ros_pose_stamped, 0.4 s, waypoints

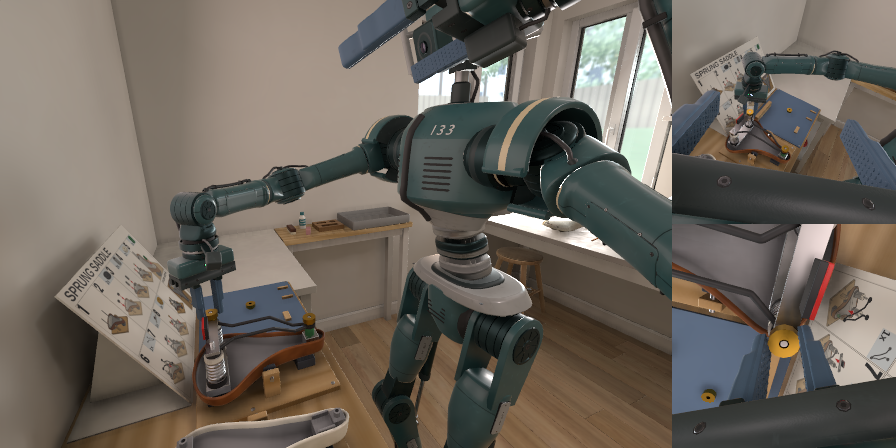R 566 -63 145, -1 1 -100, 88 47 0, 26. L 348 245 549, 37 -87 -32, -92 -38 -3, 110. Base. Camera 539 553 480, -36 -89 -28, -92 38 -2
right_pose: {position: {x: 0.5660, y: -0.0632, z: 0.1453}, orientation: {x: -0.516, y: -0.857, z: -0.003, w: 0.005}}
right_gripper: {position: 0.0261}
left_pose: {position: {x: 0.3477, y: 0.2454, z: 0.5492}, orientation: {x: 0.672, y: -0.459, z: 0.488, w: 0.315}}
left_gripper: {position: 0.1100}
base: {forward: 0.0000, left: 0.0000, turn_left: 0.000}

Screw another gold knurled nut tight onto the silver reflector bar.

right_pose: {position: {x: 0.5660, y: -0.0632, z: 0.1443}, orientation: {x: -0.542, y: -0.840, z: -0.003, w: 0.005}}
right_gripper: {position: 0.0147}
left_pose: {position: {x: 0.3480, y: 0.2453, z: 0.5492}, orientation: {x: 0.672, y: -0.459, z: 0.488, w: 0.315}}
